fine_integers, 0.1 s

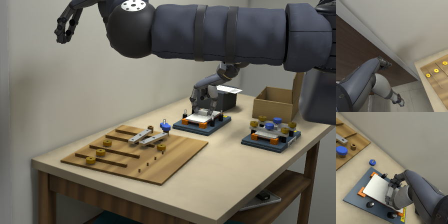R 475 -606 51, 1 1 -100, 98 -19 0, 28, tips 15 24 124, 24 67 125, 6 67 125, -10 43 56, -22 42 51. L 611 -3 357, 0 0 -100, -100 0 0, 96, tips 15 12 123, 21 -106 124, 4 -106 125, -13 -107 122, -28 -104 102. Base. Camera 72 1142 578, 28 -92 -29, -95 -30 6
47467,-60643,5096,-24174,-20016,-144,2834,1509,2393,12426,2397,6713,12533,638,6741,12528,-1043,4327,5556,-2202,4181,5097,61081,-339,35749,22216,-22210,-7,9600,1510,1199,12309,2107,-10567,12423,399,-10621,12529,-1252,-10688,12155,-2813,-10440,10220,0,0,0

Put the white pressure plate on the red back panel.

47453,-60618,5044,-24174,-20013,-143,3216,1509,2193,12426,2397,7013,12533,638,7041,12528,-1067,4362,5534,-2159,4176,5094,61092,-339,35746,22216,-22210,-4,9600,1510,1197,12309,2107,-10567,12423,399,-10621,12529,-1252,-10688,12155,-2813,-10440,10220,2,-1,-2
